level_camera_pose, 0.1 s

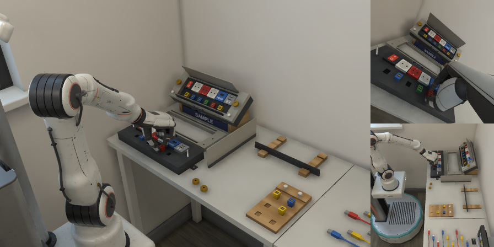R -160 868 1285, 6 100 5, 75 -8 65, 5, tips 22 49 177, 23 85 178, 10 64 89, -15 60 79, -31 59 72. Base. Camera 929, -4 52 85, 100 8 0
R460717571506600505575492565005t500500500i500500500m500500500r500500500l500500500 B500500500

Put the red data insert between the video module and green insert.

R460717571506600505575492565006i500501500l500500501
